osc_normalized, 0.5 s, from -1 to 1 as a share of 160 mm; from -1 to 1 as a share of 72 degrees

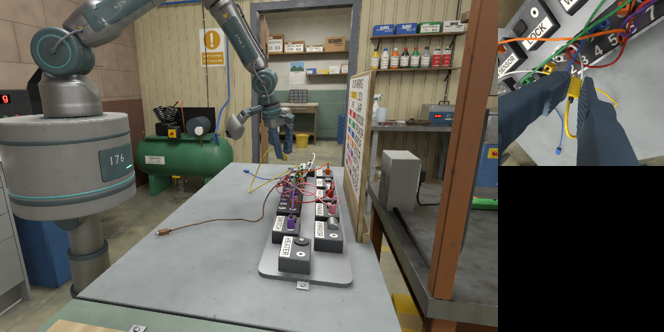R 616 240 1016, 19 18 -97, -77 -58 -26, 15. Base. Camera 735 -749 1237, -22 94 -25, 97 22 -2

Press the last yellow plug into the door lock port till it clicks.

[0.604, 0.163, -0.097, 0.389, 0.225, -0.507, 1.00, 0.000, 0.000, 0.000]
